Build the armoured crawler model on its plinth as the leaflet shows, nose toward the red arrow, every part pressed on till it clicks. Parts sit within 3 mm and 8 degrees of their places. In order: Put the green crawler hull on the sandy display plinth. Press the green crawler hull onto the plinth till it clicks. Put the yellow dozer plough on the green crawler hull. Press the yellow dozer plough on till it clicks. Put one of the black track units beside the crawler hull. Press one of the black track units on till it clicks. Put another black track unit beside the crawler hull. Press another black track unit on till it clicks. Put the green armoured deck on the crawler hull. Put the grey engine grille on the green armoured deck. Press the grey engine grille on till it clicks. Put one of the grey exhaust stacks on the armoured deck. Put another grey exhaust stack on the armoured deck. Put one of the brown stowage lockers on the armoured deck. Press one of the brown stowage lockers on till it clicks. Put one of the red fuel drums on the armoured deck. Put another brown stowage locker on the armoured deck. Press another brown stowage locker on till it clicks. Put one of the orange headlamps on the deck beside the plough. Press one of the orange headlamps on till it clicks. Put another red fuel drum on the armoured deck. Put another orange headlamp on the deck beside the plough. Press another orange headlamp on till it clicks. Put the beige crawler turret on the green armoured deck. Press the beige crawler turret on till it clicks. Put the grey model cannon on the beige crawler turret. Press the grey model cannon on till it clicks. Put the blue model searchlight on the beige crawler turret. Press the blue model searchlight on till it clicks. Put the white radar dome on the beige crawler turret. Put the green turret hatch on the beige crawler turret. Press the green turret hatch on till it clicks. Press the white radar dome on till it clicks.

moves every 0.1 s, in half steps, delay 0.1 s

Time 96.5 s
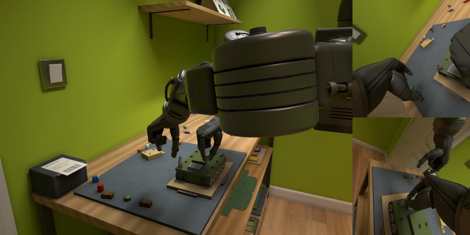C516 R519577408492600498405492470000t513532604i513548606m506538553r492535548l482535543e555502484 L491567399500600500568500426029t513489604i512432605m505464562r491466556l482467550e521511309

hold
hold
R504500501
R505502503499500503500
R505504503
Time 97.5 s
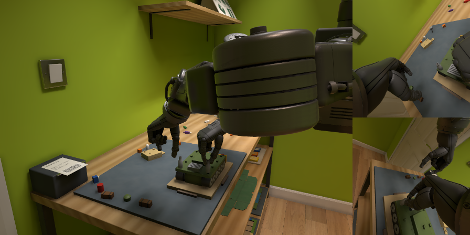C516 R520579407491600497405491469000t513532605i513548606m506538552r491536547l482535543e554504484 L491567399500600500568500426029t513489604i512432605m505464562r491466556l482467550e521511309

hold
hold
hold
hold
R504508499t503519492i503482492
R504518501t504522491i504480491e499524504
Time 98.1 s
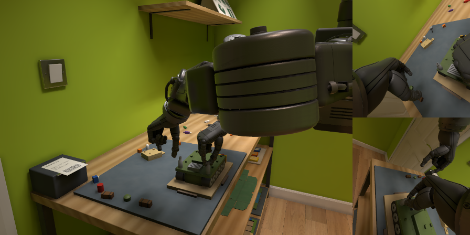C516 R520580407491600497405491469000t513532605i513548606m506538552r491536547l482535543e554505484 L491567399500600500568500426029t513489604i512432605m505464562r491466556l482467550e521511309

R504522501t504522490i503479490e500536506
R504522501i501479490e501538510
R501520504t507520491e501534504
R502518506t505520492
R502512506
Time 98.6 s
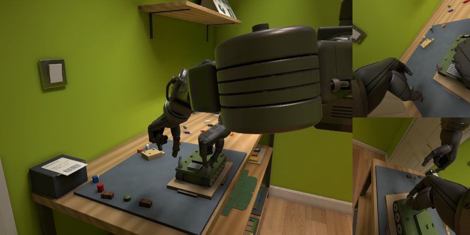C516 R520582407491599497405490469000t510534604i514548606m506538552r491536547l482535543e554509485 L491567399500600500568500426029t513489604i512432605m505464562r491466556l482467550e521511309

R502504506
hold
hold
hold
R502502506t504516494i503483493 L494512495500492500500
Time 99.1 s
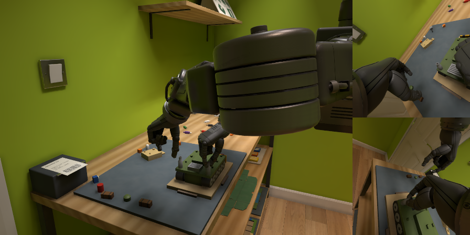C516 R520581407491600497405490469000t510533604i514548606m506538552r491536547l482535543e555509485 L491567399500600500568500427029t513489604i512432605m505464562r491466556l482467550e521511309

Rt501505498i501494498 L484530490500482500500
Rt500499500i501500500 L466562479500466500500
Rt500499500i501501500 L451590471500454500500
R501502504t500498500i500501500 L441610464500444500500
Rt500498500i500501499 L437616461500442500500
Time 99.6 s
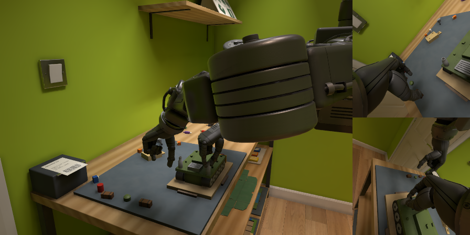C516 R520581407491600497405491469000t510532604i514550606m506538552r491536547l482535543e555509485 L486575396500600500578500437029t513489604i512432605m505464562r491466556l482467550e520513310

Rt500493500i499504499m500500502r500499501l500500501 L447598466498450501500
R503498503t501487500i498511499l500499503 L463572474499462503500
R503488518499504498500t502486500i499511500m500498506r500499505 L481540485
R502474539501510497500t502492500i499506500m500498506r500499504l501499505 L494518494501488502500
R499450578501522496500m500499506e530454549
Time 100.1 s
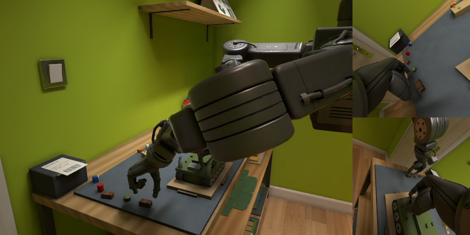C516 R520581408492600497405491470015t511520604i513559605m506537555r491535549l481534545e555509486 L476594390500600500594500465029t513489604i512432605m505464562r491466556l482467550e516520314

R497430612503532495500t501500500m500501504r500499503l501499503e549434575
R497414639502538493500l500500501e568424590
R497404652501542491500t500501500l500500501e584420595
R496404656501542491500r500500502e596422592
R497410650501540491500
